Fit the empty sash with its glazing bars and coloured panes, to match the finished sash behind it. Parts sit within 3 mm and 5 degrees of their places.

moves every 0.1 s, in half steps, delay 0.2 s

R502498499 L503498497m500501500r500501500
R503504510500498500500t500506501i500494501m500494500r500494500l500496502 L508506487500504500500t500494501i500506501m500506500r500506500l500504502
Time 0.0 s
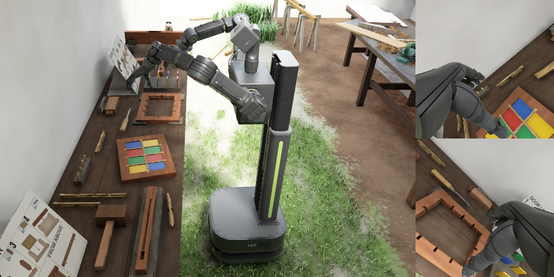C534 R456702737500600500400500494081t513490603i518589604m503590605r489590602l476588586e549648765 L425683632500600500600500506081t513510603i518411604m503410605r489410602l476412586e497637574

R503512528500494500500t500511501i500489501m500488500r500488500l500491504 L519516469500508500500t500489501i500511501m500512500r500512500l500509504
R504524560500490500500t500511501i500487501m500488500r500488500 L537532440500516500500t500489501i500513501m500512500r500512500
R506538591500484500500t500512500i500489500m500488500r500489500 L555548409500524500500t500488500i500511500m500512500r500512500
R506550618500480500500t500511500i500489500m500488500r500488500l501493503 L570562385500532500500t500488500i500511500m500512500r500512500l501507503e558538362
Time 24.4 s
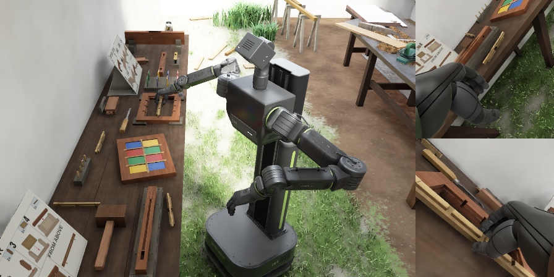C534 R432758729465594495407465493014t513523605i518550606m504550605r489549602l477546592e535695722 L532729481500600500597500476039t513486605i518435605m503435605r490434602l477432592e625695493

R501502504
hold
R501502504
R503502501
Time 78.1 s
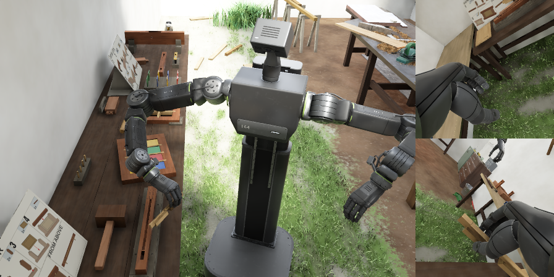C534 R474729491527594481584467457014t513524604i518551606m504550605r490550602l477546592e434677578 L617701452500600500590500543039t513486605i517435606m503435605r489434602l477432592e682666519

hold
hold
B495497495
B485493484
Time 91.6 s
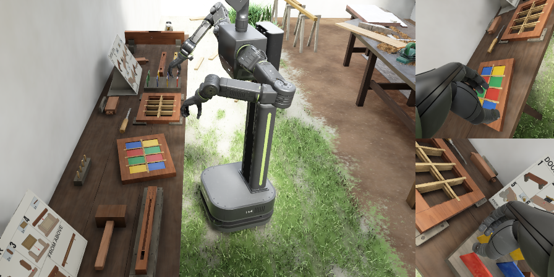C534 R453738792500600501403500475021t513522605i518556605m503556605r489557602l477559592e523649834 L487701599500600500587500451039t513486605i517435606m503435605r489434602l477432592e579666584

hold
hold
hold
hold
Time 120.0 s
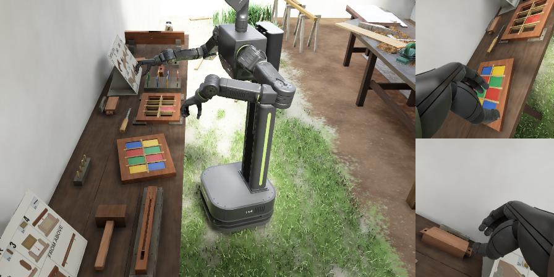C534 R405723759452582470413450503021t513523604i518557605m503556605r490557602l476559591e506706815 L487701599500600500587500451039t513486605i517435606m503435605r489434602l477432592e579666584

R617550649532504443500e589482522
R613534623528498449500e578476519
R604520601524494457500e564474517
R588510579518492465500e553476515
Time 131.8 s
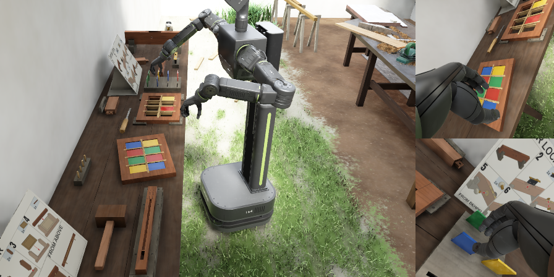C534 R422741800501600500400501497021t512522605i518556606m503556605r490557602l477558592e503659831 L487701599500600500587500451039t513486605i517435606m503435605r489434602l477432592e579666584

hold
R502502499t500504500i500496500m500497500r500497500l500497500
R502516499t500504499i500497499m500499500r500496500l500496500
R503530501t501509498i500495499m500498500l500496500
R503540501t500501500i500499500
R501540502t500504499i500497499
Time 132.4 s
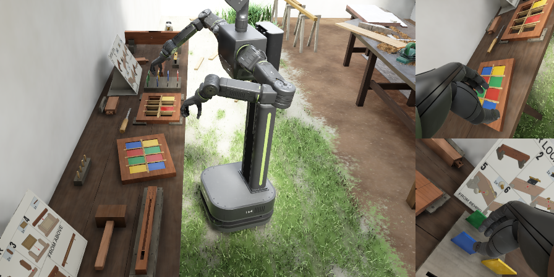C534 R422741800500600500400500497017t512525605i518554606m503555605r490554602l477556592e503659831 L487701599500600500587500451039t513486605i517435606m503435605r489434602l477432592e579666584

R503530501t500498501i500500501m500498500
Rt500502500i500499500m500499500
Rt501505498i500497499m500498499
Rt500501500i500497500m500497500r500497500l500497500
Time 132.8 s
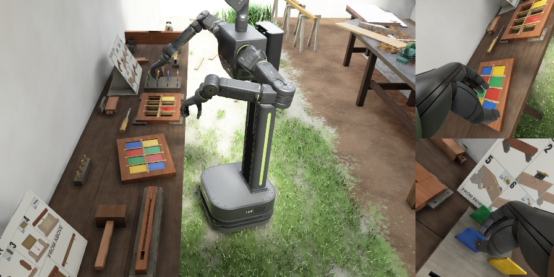C534 R422747801501600500400501497011t513529604i518551605m503554605r490553602l477554592e501661830 L487701599500600500587500451039t513486605i517435606m503435605r489434602l477432592e579666584

Rt500503500i500496500m500495500r500495500l500495500
Rt499500502r500495500l500495500
Rt499502501i500495500m500495500r500495500l500495500
Rt500504500i500495500m500495500r500495500l500495500
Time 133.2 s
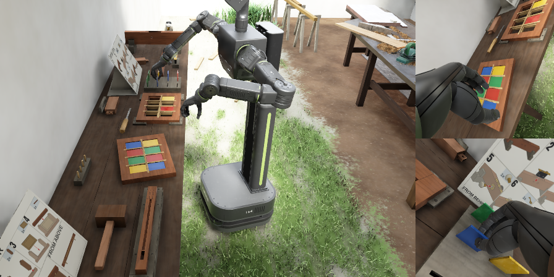C534 R422748801501600500400501497006t513531604i518549605m503550605r490550602l477552592e500661830 L487701599500600500587500451039t513486605i517435606m503435605r489434602l477432592e579666584

Rt500506500i500495500m500495500r500495500l500495500
Rt500503499i500499499m501500500r500494500l500495500
Rt501508497i500497498m501500499r500499499
Rt501512495i500496498m500499499r500498499
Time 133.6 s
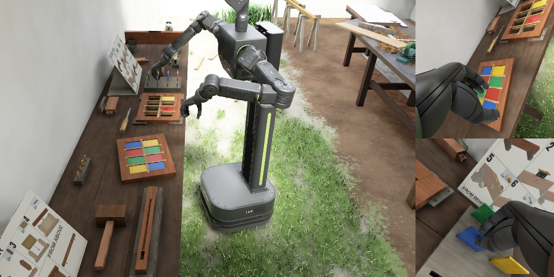C534 R422748801501600500400501497001t512531605i518545606m503545606r489545603l476545592e500661830 L487701599500600500587500451039t513486605i517435606m503435605r489434602l477432592e579666584

Rm500498499r501497499
Ri499494498r501498499
Rt501510497r501497499
hold
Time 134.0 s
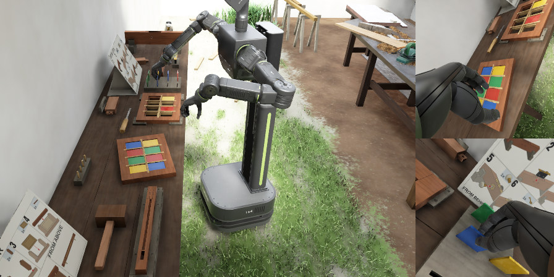C534 R422748801501600500400501497000t513533605i518545606m503546605r489545603l476542592e500661830 L487701599500600500587500451039t513486605i517435606m503435605r489434602l477432592e579666584

hold
R500480500
R500460500
R500438494501500496500
R500430481501502491500
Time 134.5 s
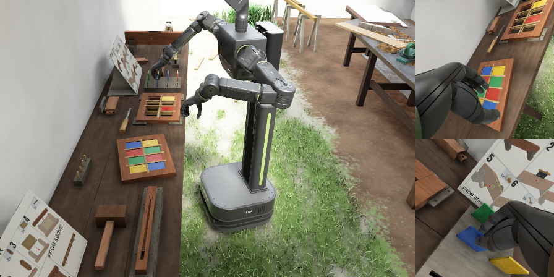C534 R422748801501600500400501497000t513532605i517545605m503545605r490545603l476542592e500661830 L487701599500600500587500451039t513486605i517435606m503435605r489434602l477432592e579666584

R498444442503502478500
R494466401506504467500
R490486363507504456500
R487496342507504451500e374550433
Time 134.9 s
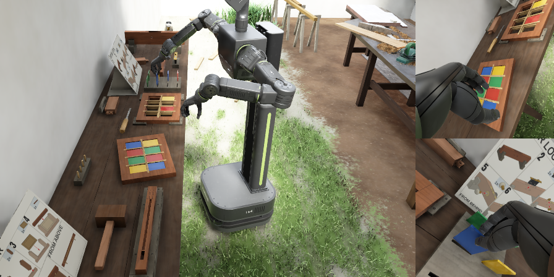C534 R422740799503600500400503498000t513533605i517545606m504545605r490544603l476542592e502659831 L487701599500600500587500451039t513486605i517435606m503435605r489434602l477432592e579666584

R489498334509504449500e361546412
R489500335509504449500e359538394
R492504351508504453500e372522390
R496512375508504460500e392508394
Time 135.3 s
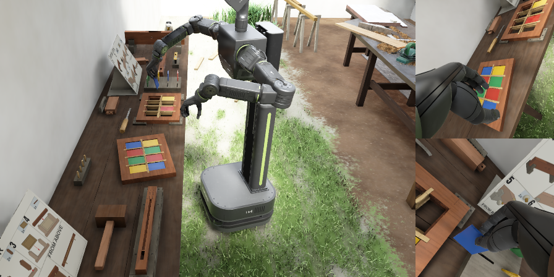C534 R421737776529596504404529501000t513533605i517545606m504545605r490543603l476542592e485667823 L486701599500600500587500451039t513486605i517435606m503435605r489434602l477432592e579666584

R496526417506502473500e426500419
R499536456e453500444
R500532485502500493500e479496473
hold
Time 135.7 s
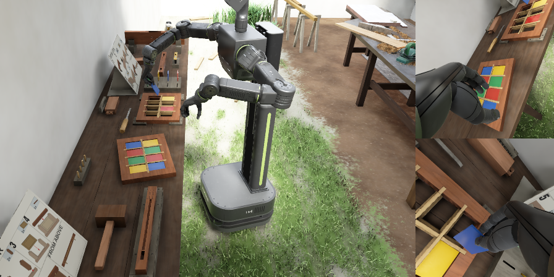C534 R420739755550586507414550505000t513533605i517545606m504545605r490543603l476542592e467669807 L487701598500600500587500451039t513486605i517435606m503435605r489434602l477432592e579666584

hold
hold
Rt499510496
hold
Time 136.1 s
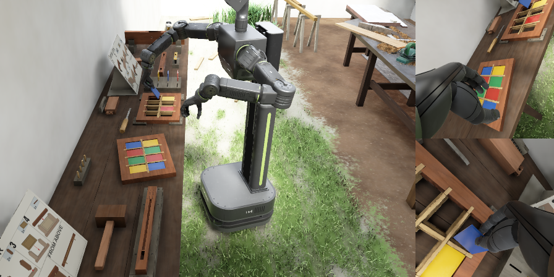C534 R420743753553584508415553505000t513533605i517545606m504545605r490543603l476542592e464669803 L487701599500600500587500451039t513486605i517435606m503435605r489434602l477432592e579666584

hold
R503504501499502498500
R503512501499504496500
R503516503
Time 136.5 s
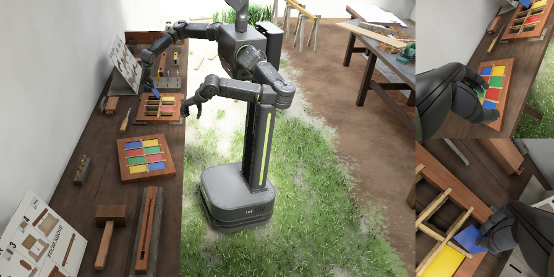C534 R420743753553584508415553505000t512533605i517545606m504545605r490543603l476542592e464669803 L487701599500600500587500451039t513486605i517435606m503435605r489434602l477432592e579666584

R503516501
R506512498
R505508496497498499500
R506504498491492499500
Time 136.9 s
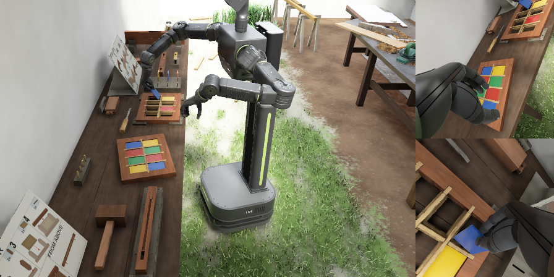C534 R420745753555584506416554506000t512533605i517545606m504545605r490543603l476542592e464670803 L487701599500600500587500451039t513486605i517435606m503435605r489434602l477432592e579666584

R503504503483486499500
R505504509477482499500
R506504513477482499500
R510502511483486499500
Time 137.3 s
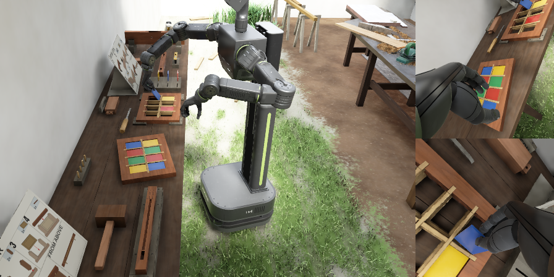C534 R421746753555583505417555500000t512533605i517545606m504545605r490543603l476542592e465671803 L487701599500600500587500451039t513486605i517435606m503435605r489434602l477432592e579666584

R511502507
R509502503
R507504502t500507498i500496499
Rt500502500i500499500m500499500r500499500
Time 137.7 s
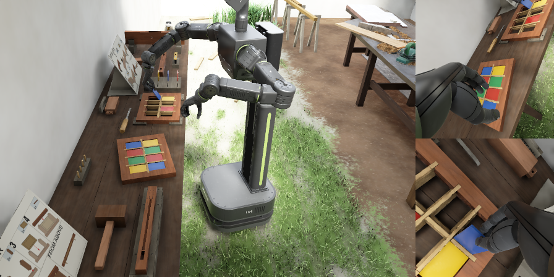C534 R422747754555583501417555489000t512533605i517545606m504545605r490543603l476542592e467671806 L487701599500600500587500451039t513486605i517435606m503435605r489434602l477432592e579666584

R503502501t500499500i500501500m500501500r500501500l500501500
Rt500499500m500502500r500502500l500502500
Rt500499500i500502500m500503500r500503500l500503500
Rt500498500i500503500m500503500r500503500l500503500
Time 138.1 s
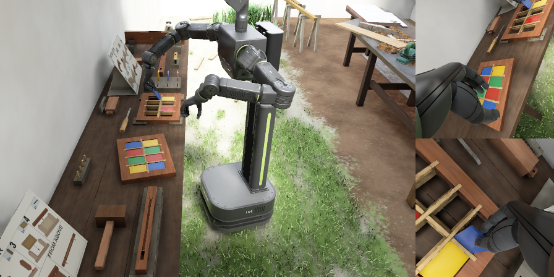C534 R422748754555583501417555489002t512531605i517546606m503545605r490544603l476542592e468671807 L487701599500600500587500451039t513486605i517435606m503435605r489434602l477432592e579666584

Rt500496499i500506499m500505500r500506500l500505500
Ri500504499r500507500l500507500
Rr500505500
Rt500499500l500506500
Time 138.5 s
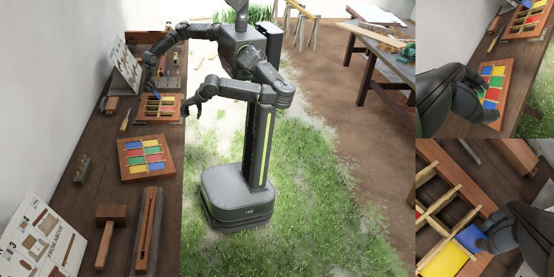C534 R422748754555583501417555489009t512529605i517550605m503550605r490549603l476547592e468671807 L487701599500600500587500451039t513486605i517435606m503435605r489434602l477432592e579666584

R500500500501502502500t500497500i500502500m500503500r500503500l500506500
R496506499506508511500
R489512499509516522500t500497500i500503500m500503500r500503500l500504500
R489520499508516533500t500497500i500503500m500503500r500503500l500503500
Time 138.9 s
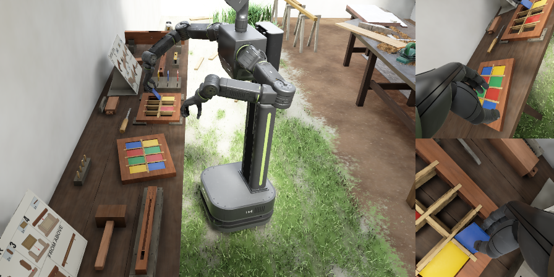C534 R422748754555584501417555489014t512526604i517553605m503553605r490553603l476555592e468671807 L487701599500600500587500451039t513486605i517435606m503435605r489434602l477432592e579666584

R492526501505512541500t500497500i500503500m500503500r500503500l500503500
R496530499501504544500t500496500i500504500m500504500r500504500l500504500
R496530501500500544500
R498528501498500540500t501495500i500505500m500505500r500504499l500505500
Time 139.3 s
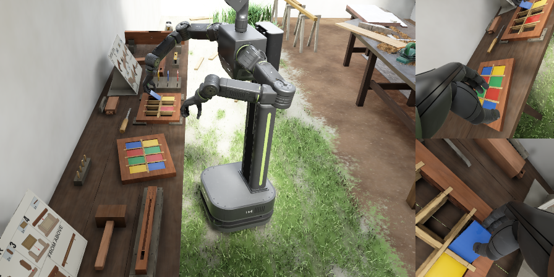C534 R420751754540592501408540498021t512523604i517556605m503556605r490557603l476559592e469672808 L487701599500600500587500451039t513486605i517435606m503435605r489434602l477432592e579666584

R498522501497500537500t501497500i500503500m500503500l500503500
R497518499498500532500t500495500i500505500m500505500r500505500l500505500
R498512501500500525500i500502500m500502500r500503500l500502500
R496506499499500517500t500495500i500504500m500504500r500504500l500504500
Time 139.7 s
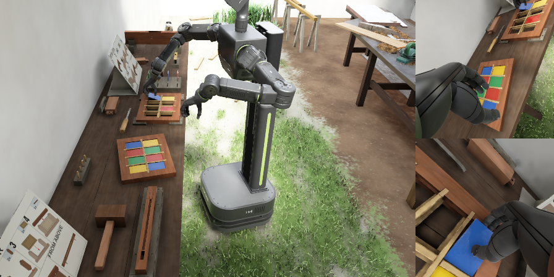C534 R418756754520598501402520498030t513518604i518561605m503561605r490561602l476563592e472674810 L487701599500600500587500451039t513486605i517435606m503435605r489434602l477432592e579666584

R494502500m500503500r500503500
hold
hold
hold
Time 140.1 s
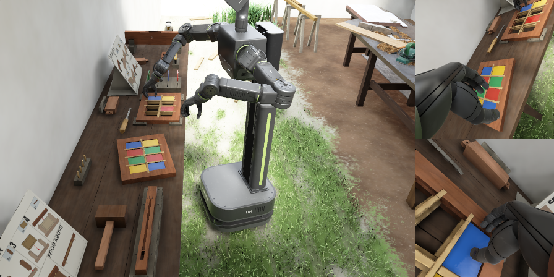C534 R417757754511599500401511498039t513514604i518565605m503565605r490566602l476567592e473676811 L487701599500600500587500451039t513486605i517435606m503435605r489434602l477432592e579666584

hold
R503474501t500503500i500498500m500497500r500497500l501498500
R501444504t500505500i500495500m500495500r500495500l501495500
R497406516501500502500r500495500e517456528
R493386538499500504500t500504500i500496500m500495500r500495500l500496500e532446540
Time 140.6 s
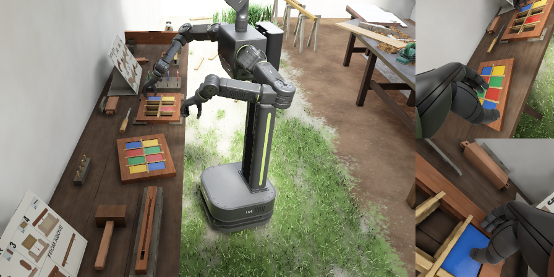C534 R417756754510599500401510498038t513514604i518565605m503565605r490565602l477567592e473676811 L487701599500600500587500451039t513486605i517435606m503435605r489434602l477432592e579666584

R484404581500500506500t500503500i500496500m500495500r500495500l500496500
R476440621501500508500t500503500i500496500m500495500r500495500l500496500
R467474653501500508500t500503500i500496500m500497500r500497500
R463490667499500511500t500503500l500498500
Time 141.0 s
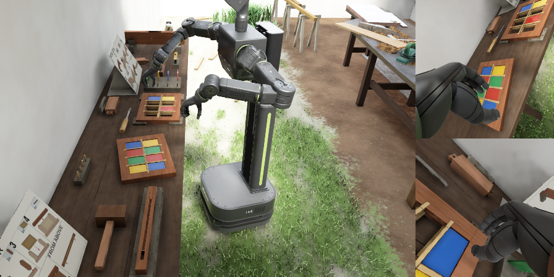C534 R415740761508600500400508498027t513519604i518559605m503558605r490559602l477561592e477669817 L487701598500600500587500451039t513486605i517435606m503435605r489434602l477432592e579666584

R462496670499500511500i500499500m500499500
R465498660t500500501
R473506626501500508500t500501500i500499500
R484514587t500507499i500496500m500498500
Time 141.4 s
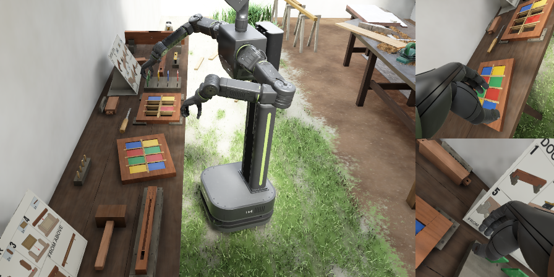C534 R409739786503600500400503497022t513522604i518556605m503556605r490557602l477559592e488665825 L487701599500600500587500451039t513486605i517435606m503435605r489434602l477432592e579666584

R492514547t500501500i500500501m500501500
Ri500501500m500501500
R501502508
hold
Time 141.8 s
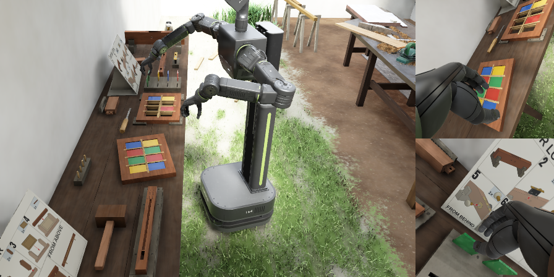C534 R406741800500600500400500497018t513525604i518555606m503555605r490557602l477558592e492664827 L487701599500600500587500451039t513486605i517435606m503435605r489434602l477432592e579666584

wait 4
R501498497
hold
hold
hold
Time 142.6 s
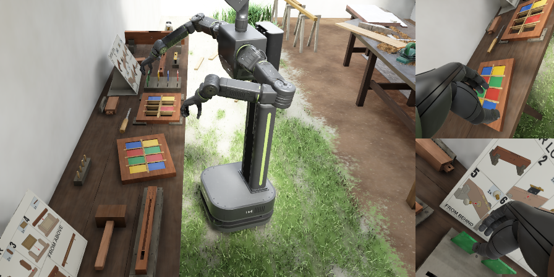C534 R406741800500600500400500497021t513523605i518556605m503556605r490557602l477558592e492664827 L487701599500600500587500451039t513486605i517435606m503435605r489434602l477432592e579666584

hold
R502514499t500504500i500496500m500496500r500496500l500495500
R502530499t500505499i500498500m500499500
R503542501t500502500i500499500m500498500r500498500l500498500
R501542502t500501500i500499500r500498500l500499500
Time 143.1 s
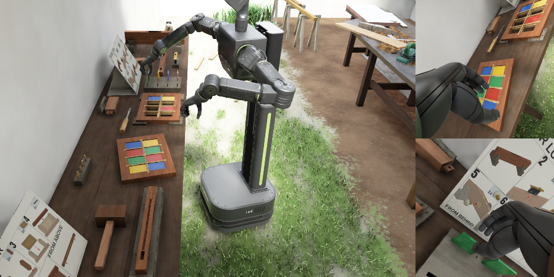C534 R406741800500600500400500497020t513523605i518555605m503556605r490556602l477558592e492664826 L487701599500600500587500451039t513486605i517435606m503435605r489434602l477432592e579666584

R501530502t500505499i500497500m500498500
Rt500501500i500499500m500499500
R503506501t500505499i500498500m500498500
Rt500500501i500498500m500498500r500498500l500497500
